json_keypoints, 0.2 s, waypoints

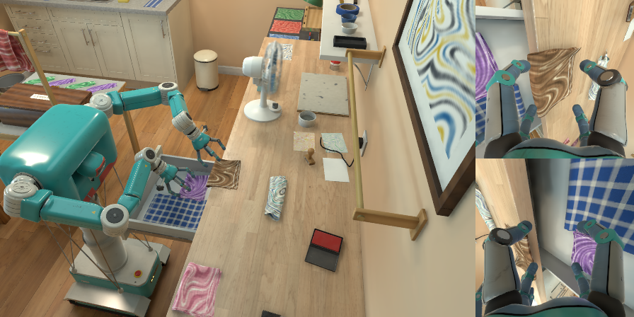R 491 72 917, 68 9 -73, -56 71 -43, 87, tips 0 -51 123, 50 0 123, 0 50 123, -50 0 123. L 587 215 976, 63 -6 -77, 58 70 41, 94, tips 0 55 124, 54 0 124, 0 -53 124, -53 0 124. Base. Camera 924 -847 2011, -15 71 -69, 98 21 -1
{"right": {"points": [410.4, 61.1, 1004.8, 521.4, 33.9, 939.9, 461.5, 109.8, 894.0], "thumb": [0.0, -50.6, 123.4], "index": [49.9, 0.0, 123.3], "middle": [0.0, 49.9, 123.5], "ring": [-49.9, 0.0, 123.3]}, "left": {"points": [511.6, 222.3, 1068.4, 620.3, 254.7, 999.1, 554.2, 174.6, 951.9], "thumb": [0.0, 54.6, 123.8], "index": [53.6, 0.0, 124.4], "middle": [0.0, -52.9, 124.2], "ring": [-52.9, 0.0, 124.3]}, "base": [0.0, 0.0, 0.000]}

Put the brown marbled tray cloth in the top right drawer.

{"right": {"points": [423.2, 71.8, 1005.5, 536.9, 43.5, 944.1, 475.8, 122.7, 895.3], "thumb": [0.0, -52.2, 123.4], "index": [52.9, 0.0, 123.3], "middle": [0.0, 52.8, 123.5], "ring": [-52.9, 0.0, 123.3]}, "left": {"points": [483.2, 239.4, 1053.8, 589.4, 261.9, 985.3, 538.1, 197.6, 945.5], "thumb": [0.0, 42.6, 122.8], "index": [35.6, 0.0, 122.4], "middle": [0.0, -33.9, 122.2], "ring": [-34.9, 0.0, 122.3]}, "base": [-0.1, 0.0, 0.000]}
